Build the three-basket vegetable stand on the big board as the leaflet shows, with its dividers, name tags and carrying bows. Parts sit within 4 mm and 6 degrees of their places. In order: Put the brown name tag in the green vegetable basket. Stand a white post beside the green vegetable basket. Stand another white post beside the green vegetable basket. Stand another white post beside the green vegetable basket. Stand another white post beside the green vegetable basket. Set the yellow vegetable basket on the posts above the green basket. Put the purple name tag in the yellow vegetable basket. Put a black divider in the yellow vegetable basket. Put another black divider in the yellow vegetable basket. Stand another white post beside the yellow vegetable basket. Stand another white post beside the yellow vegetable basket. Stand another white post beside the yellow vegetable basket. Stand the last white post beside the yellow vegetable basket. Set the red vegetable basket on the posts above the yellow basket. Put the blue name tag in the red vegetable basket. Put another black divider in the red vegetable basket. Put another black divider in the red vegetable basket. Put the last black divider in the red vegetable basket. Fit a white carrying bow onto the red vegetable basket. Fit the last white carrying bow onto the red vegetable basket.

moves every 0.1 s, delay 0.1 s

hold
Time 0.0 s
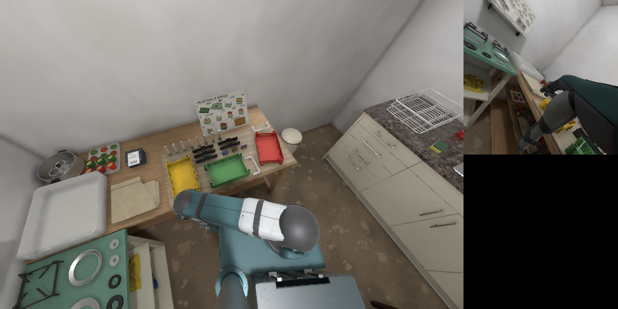C558 R473734279453588510417452528096t515488623i523605624m506606625e463637286 E496558

hold
Ri501500500
Ri502500500m501500500
Rm502500500
Rm502500500
hold
Ri501500500
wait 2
B505500502
B517500507
B532500514
B545501521
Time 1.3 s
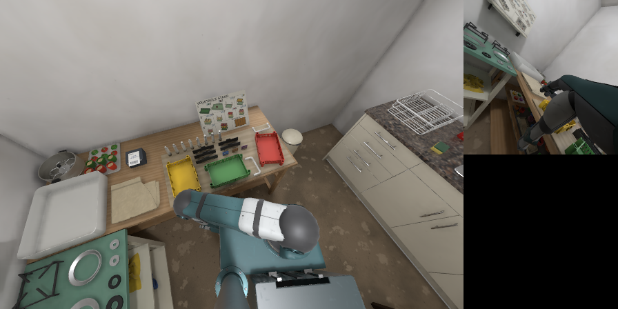C558 R473733280453588511417452527096t515488623i524605624m506606625e463637289 E496558

B553501525
B555501525
B552501523
B544501520
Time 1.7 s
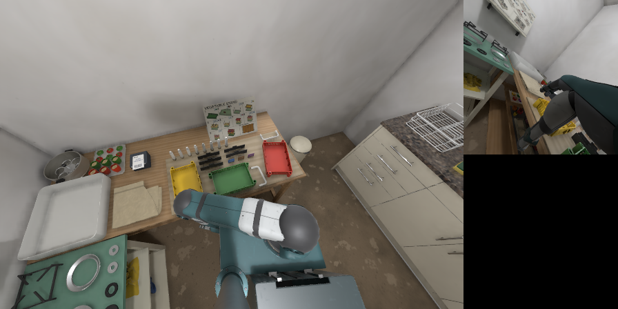C558 R473734279453588510417452528096t515488623i524605624m506606625e463637286 E496558

B531501514
B515500506
hold
hold
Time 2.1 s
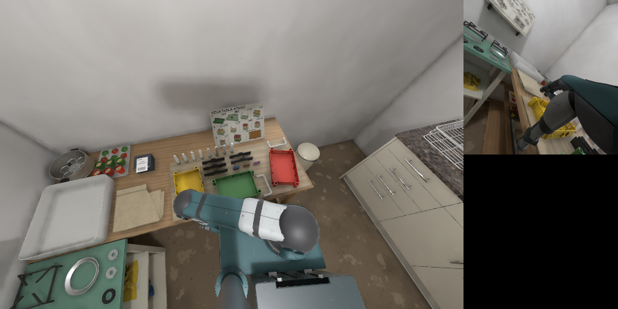C558 R473734278453588510417452528096t515488623i524605624m506606625e463637285 E496558

hold
hold
hold
hold
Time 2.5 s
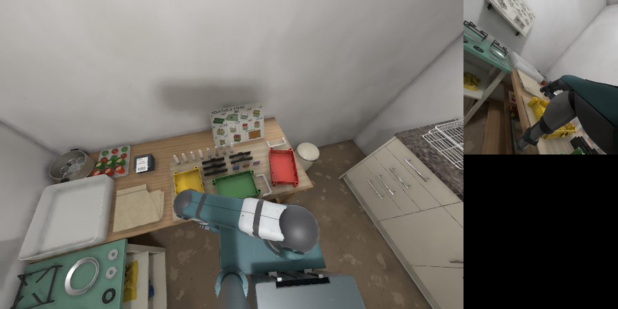C558 R473734279453588510417452528096t515488623i524605624m506606625e463637286 E496558

Rt510502501i497496501m498496500
Rt515507501i498495501m498485501
Rt515509501i499485503m498485501
Rt513510500i502485503m498490502
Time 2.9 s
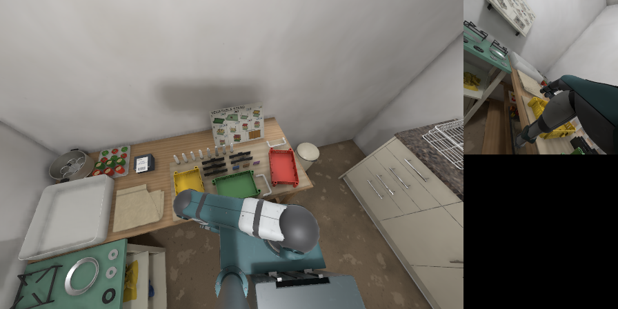C558 R473734279453588510417452528091t527492624i522601625m504597626e463637286 E496558

Rt508512500i503485502m499485499
Rt505512499i502485501m500485498
Rt504510499i501485500m500485498
Rt505506498i499485499m501486496
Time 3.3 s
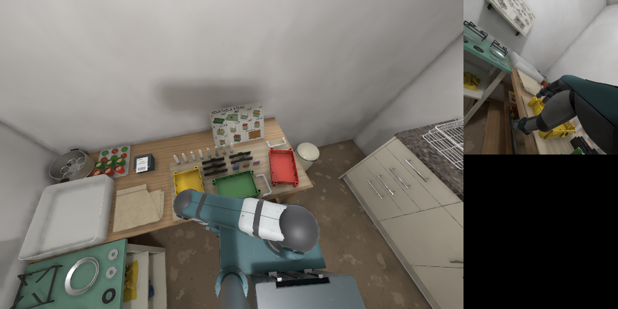C558 R473734279453588510417452528062t537505624i525583628m503581626e463637286 E496558

Rt506503498i498485498m501486496
Rt506501498i498485497m501487495
Rt507501499i498486496m500488496
Rt507500498i498486495m500489496
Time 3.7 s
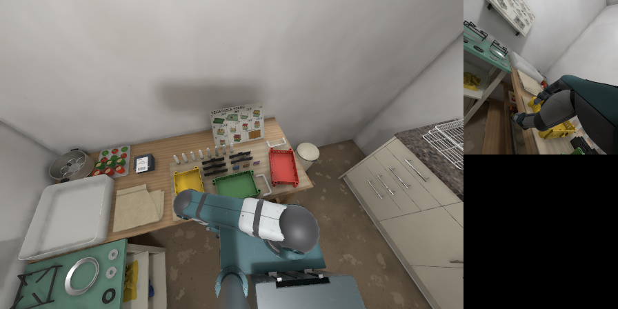C558 R473734279453588510417452528035t544511622i523561626m504562620e463637286 E496558

Ri498486494m500490496
R500498501500500499500t502500499i498487493m501490496
Ri499488493m501491496
Ri499492494m500491496
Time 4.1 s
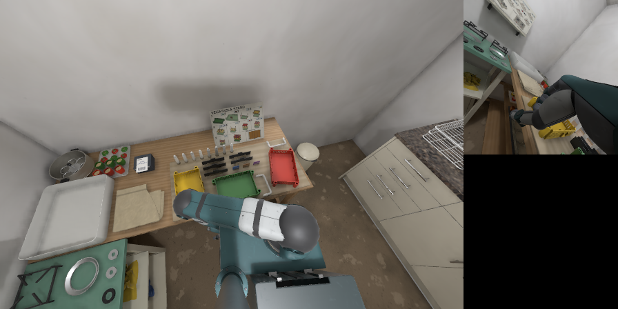C558 R472733279454588510416453528020t550511620i520543618m505549615e463636286 E496558

Ri500494495m500494497
Ri500496496
Ri500497496
R498500501i500498496
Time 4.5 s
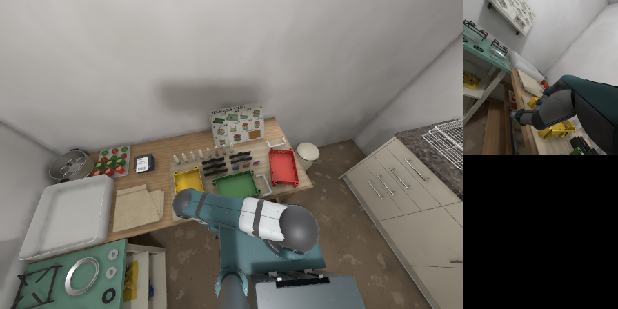C558 R473733279454588510416453528012t550511620i520535611m505541612e463636286 E496558

R490503505503498498500i499498496
R480506511507497495500i499498496
R474509522510498492500i500498496
R473511534511500490500i500498496
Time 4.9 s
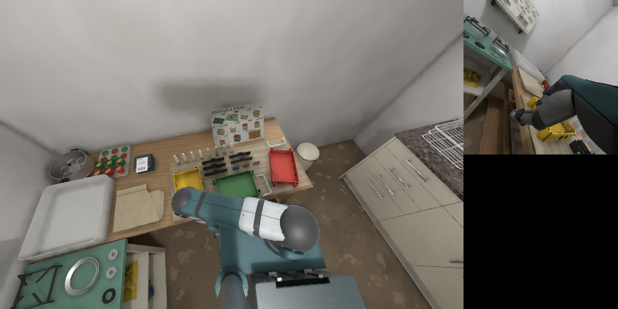C558 R468735282457589514414454524011t550511620i519533607m505541612e462632287 E496558

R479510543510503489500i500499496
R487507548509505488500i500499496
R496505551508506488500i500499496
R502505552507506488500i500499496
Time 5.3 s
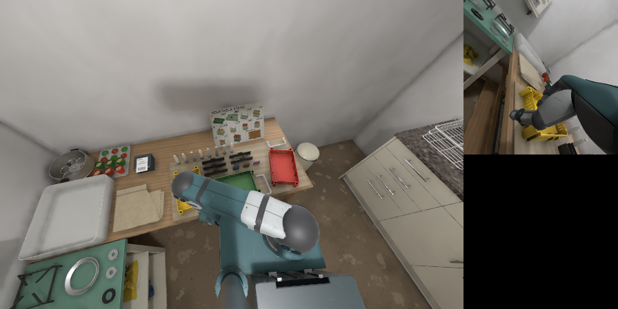C558 R460739299472591529409465520010t550511620i519531601m505541612e465621299 E496558

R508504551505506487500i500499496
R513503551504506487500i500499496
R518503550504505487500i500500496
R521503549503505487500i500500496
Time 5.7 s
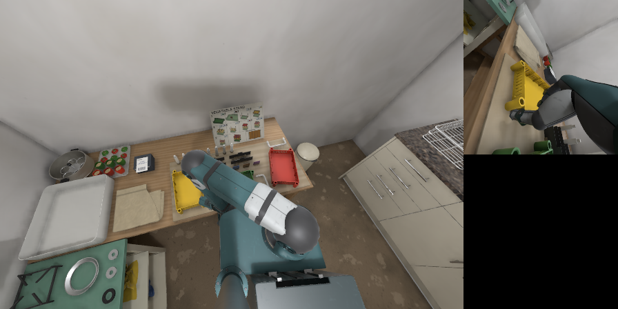C558 R463741321492592538405481526009t550511620i519529596m505541612e473613314 E496558

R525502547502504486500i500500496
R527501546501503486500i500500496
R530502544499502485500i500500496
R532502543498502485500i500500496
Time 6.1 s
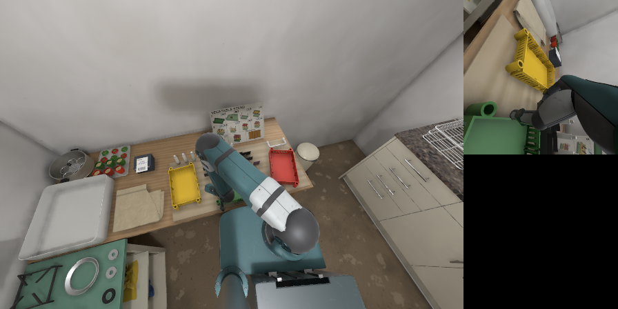C558 R475743344515590541405501531009t550511620i519529590m505541612e487605329 E496558

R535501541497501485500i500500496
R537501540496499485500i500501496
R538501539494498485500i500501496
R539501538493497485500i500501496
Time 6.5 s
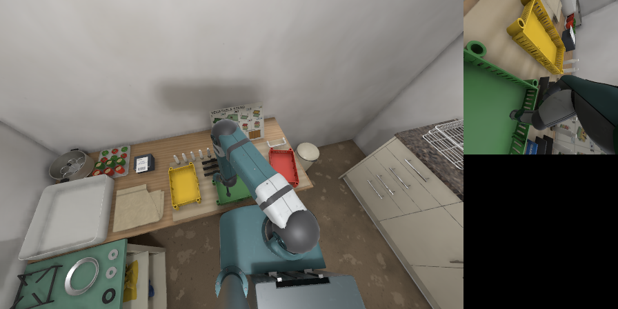C558 R488743359532587537407521531009t550511620i519530585m505541612e497602336 E496558

R540501536491495486500i500501496
R541502535489493486500i500501496
R542502535487491487500i500501496
R542503534485490488500i500501496
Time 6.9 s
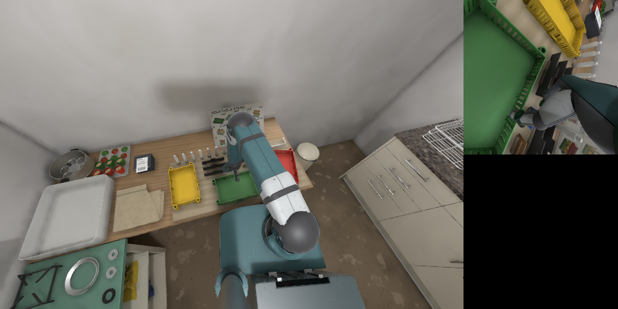C558 R505744374549582529413544520010t550511620i519531580m505541612e511600342 E496558

R541506533483488489500i500502496
R539508530482487492500i500502496
R530510523485489495500i500502497
R520510515489492497500i501502497
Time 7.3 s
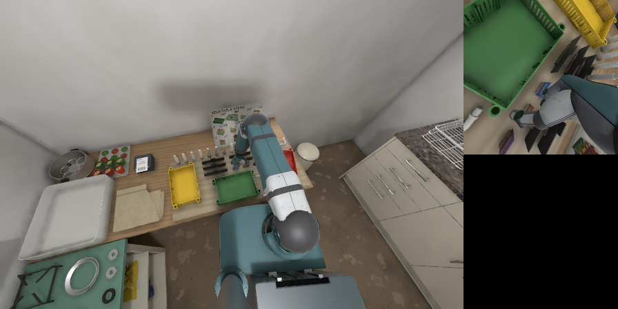C558 R523746388557580519420560492011t550511620i519533574m505541612e523607347 E496558

R510506507494496499500i501502497
Ri500502497
R499500499500500500500i500502497
Ri500502497
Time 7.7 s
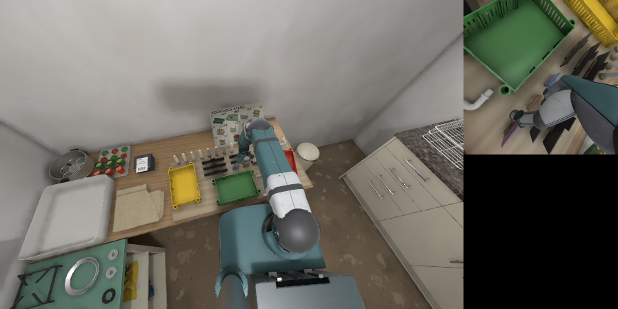C558 R529749392558580515423560480012t550511620i520536570m505541612e527615348 E496558

R500500500i500502497
Ri500503497
hold
Ri501503497
Rt500499500
Rt501515500
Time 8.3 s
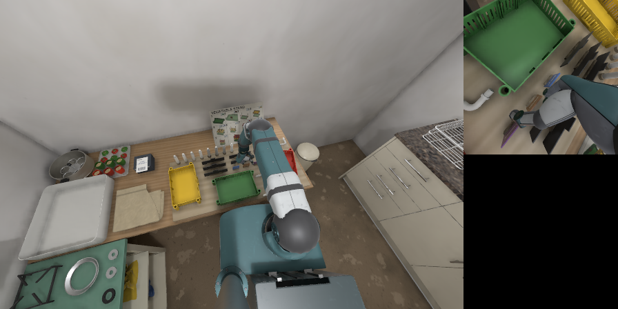C558 R528749392558580515423560480015t550511620i521542564m505541612e527614348 E496558

Rt500521500
Rt499523499
Rt498523497
Rt498518497
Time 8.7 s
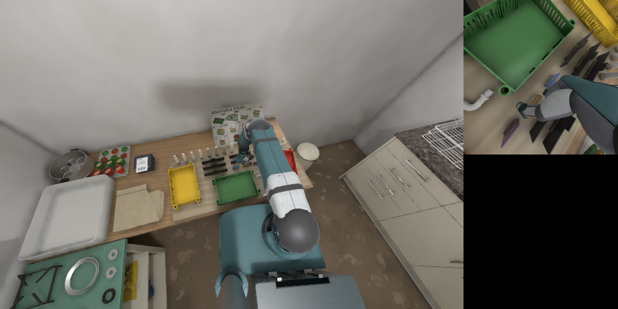C558 R528749392558580515423560480000t550533620i521542563m505541612e527614348 E496558

Rt498512498
hold
Rt499503499
hold
hold
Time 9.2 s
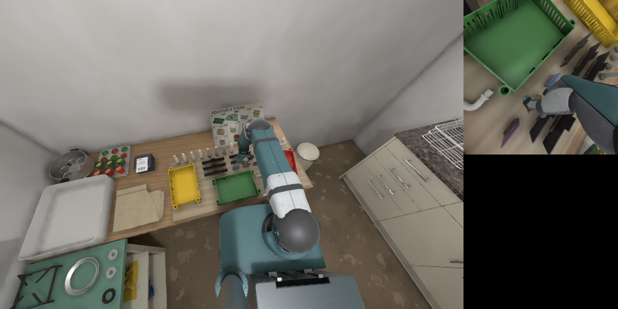C558 R528749392558580515423560480000t547548617i521542563m505541612e527614348 E496558

R499506498t499501499
R498512496500499500500
R498515496t499501499
R499515499t500502499
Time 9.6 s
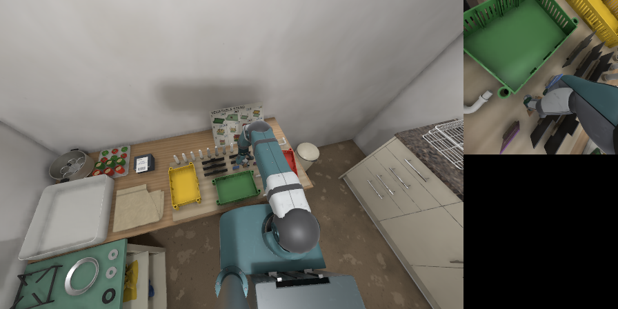C558 R528752391558580515423560479000t547549616i521542563m505541612e527617348 E496558

R500515500t500502499
R501513500
R500508500
hold
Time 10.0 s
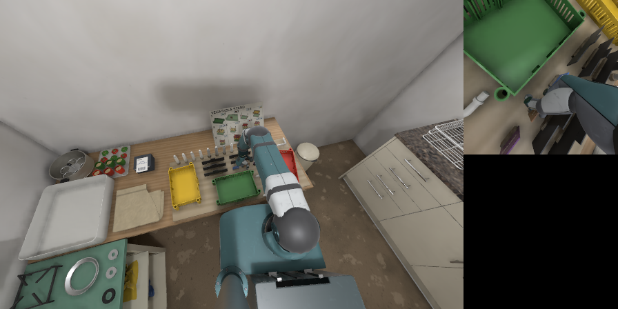C558 R528758391558580515423560479000t546551615i521542563m505541612e527623347 E496558

hold
hold
Rt488501501
hold
Rt489501501
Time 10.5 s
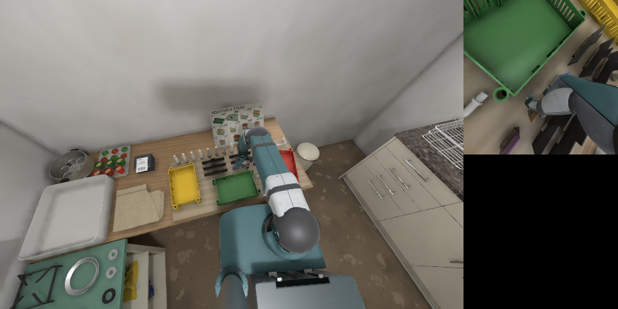C558 R528759391558580516423560479000t537552616i521542563m505541612e527624347 E496558

Rt491502500
Rt492502499
Rt492502499
Rt493501499
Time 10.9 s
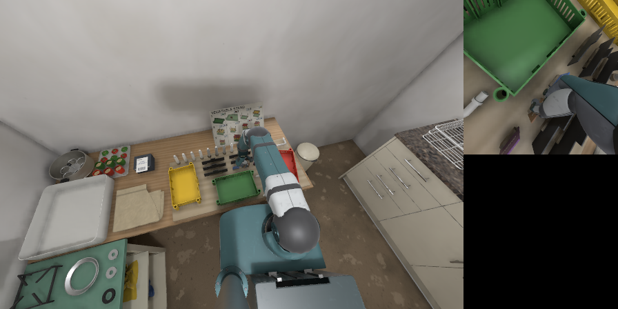C558 R528759391558580516423560479000t527554615i521542563m505541612e527624347 E496558

Rt494501499
Rt495501499
Rt497501499
Rt499498500
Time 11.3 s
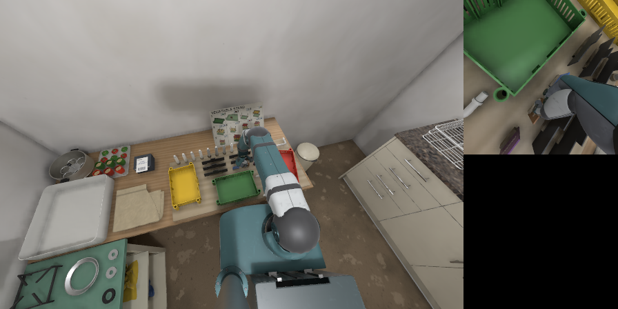C558 R528759391558580516423560479000t522555615i521542563m505541612e527624347 E496558

R500500500t499496500
Rt499495501
Rm500500501
Rt499499499m500501501
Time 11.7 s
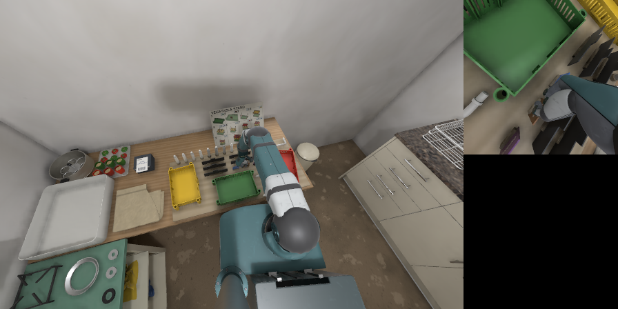C558 R528759390558580516423560479000t522551615i521542563m505541612e527624347 E496558

hold
R500499500
R500492500
R500485500
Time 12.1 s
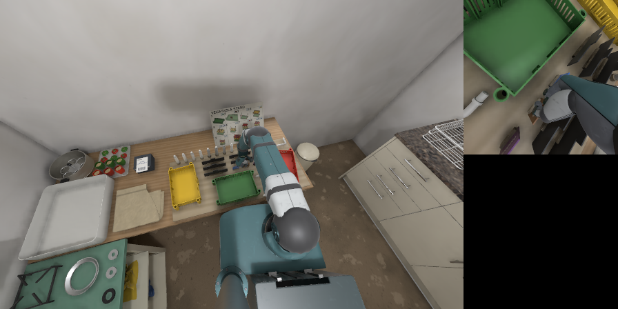C558 R528757390558580516423560479000t522552613i521542563m505542612e527622347 E496558

R500480498t504508499m500499499
R499478494500501500500t506513496m500499498
R497475483502502500500t505514495m500498498
R494473470503503501500t499502501m500499500
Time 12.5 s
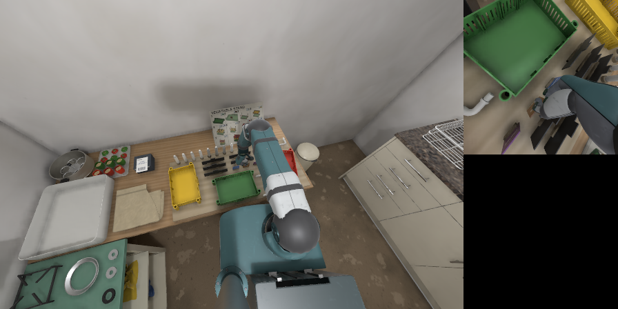C558 R527749388558580516423560480000t526559612i521542563m505541611e526615347 E496558

R492476459503504501500t495497503m500500501
R491482452503505501500t494496503m500501501
R490487449503504501500t496497502
R491491448503503501500t497498501
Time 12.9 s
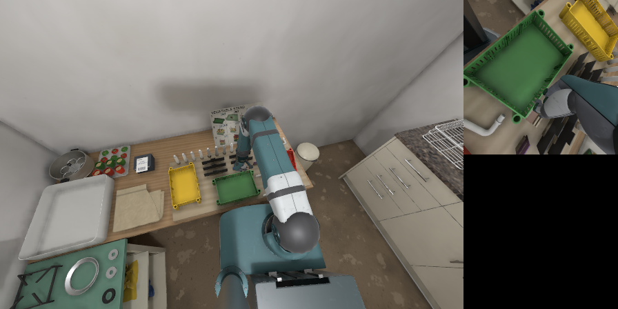C558 R523739367558580517420560489000t522556616i521542563m505541612e521594344 E496558

R491493447503502502500
R490495447503502502500
R490497447502501502500
R491500447502500502500
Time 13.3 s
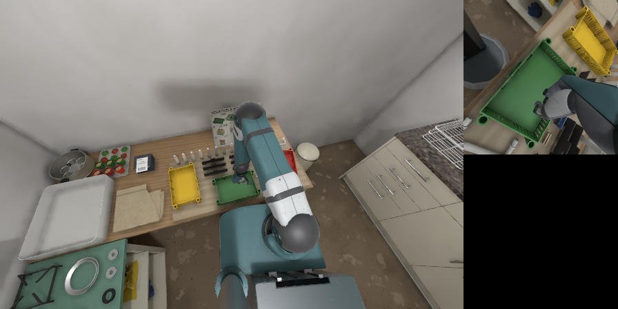C558 R519737347556581519419558494000t520554616i521542563m505541612e515590342 E496558

R491505448503499502500
R491510452503498503500
R493515464502497502500
R496517478t500501499
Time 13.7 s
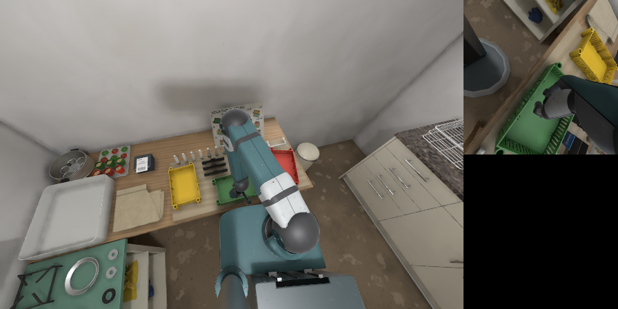C558 R516741325552582524417555494000t520554616i521542563m505541612e501596337 E496558

R497512490
hold
R499500499
hold
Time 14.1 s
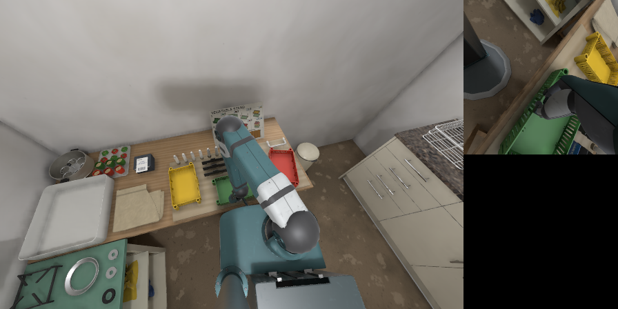C558 R515744323552582524416555493000t520555616i521542563m505541612e499600337 E496558

hold
R500500500500500500500
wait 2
Rt512499500
hold
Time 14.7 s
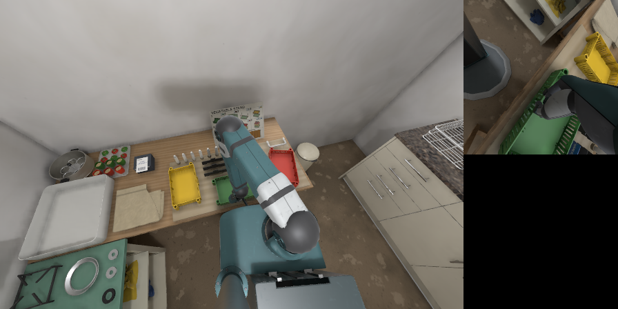C558 R515744323552582524416555493000t521555616i521542563m505541612e499600336 E496558

Rt511500499
Rt509500498
Rt509500498
Rt508500498
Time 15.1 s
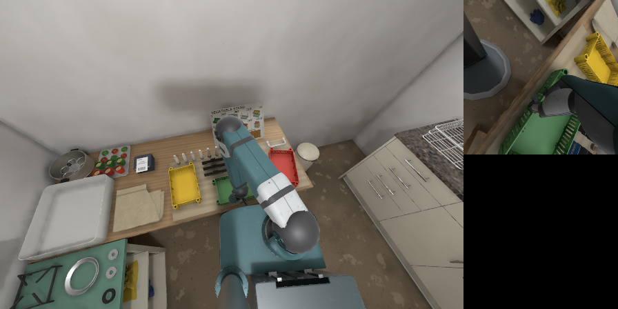C558 R515744323552582524416555493000t536554614i521542563m505541612e499600336 E496558

Rt507500498
Rt506500499
Rt506500499
hold
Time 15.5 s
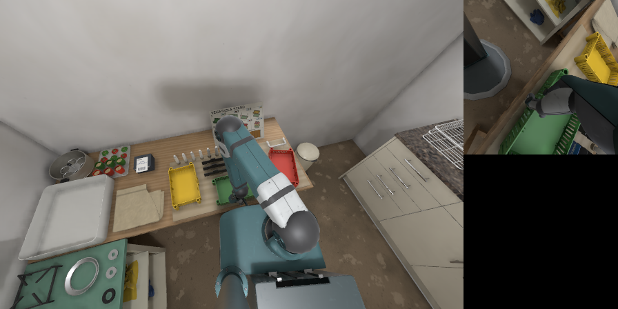C558 R515744323552582524416555493000t546554612i521542563m505541612e499600336 E496558

hold
R501491506
R502483515499501499500
R505483528498502498500
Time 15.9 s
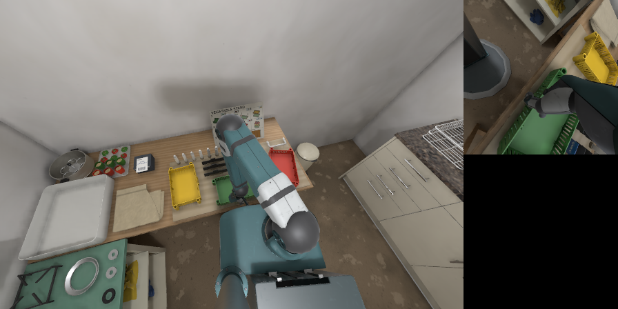C558 R515741324552582524417555493000t548554612i521542563m505541612e500598337 E496558

R508486541498503498500
R510491548497502497500
R510496550497501497500
R510500550497500498500
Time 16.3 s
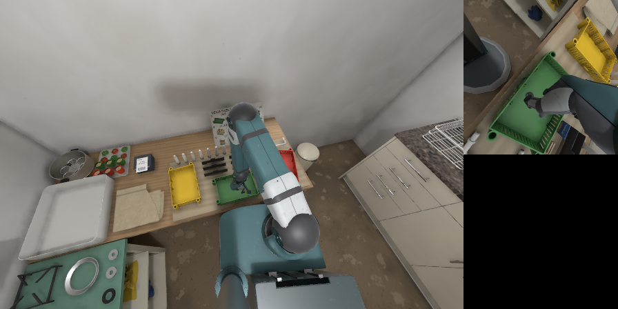C558 R518736342555581520418558494000t548554612i521542563m505541612e509589339 E496558

R510501550497499498500
R510503550497498498500
R510504551497498498500
R510506550497497499500
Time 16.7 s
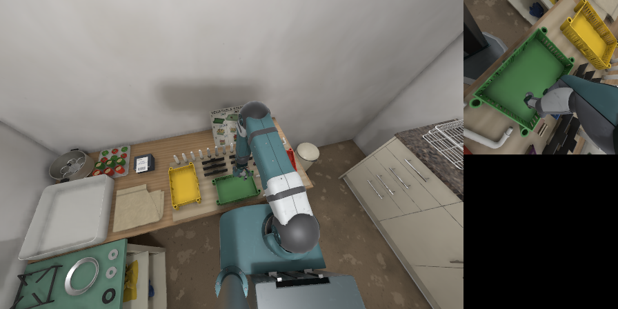C558 R523737363558580517420560489000t548554612i521542563m505541612e519591343 E496558

R509509549497497499500
R508514545497497499500
R508517541497496499500
R506519529
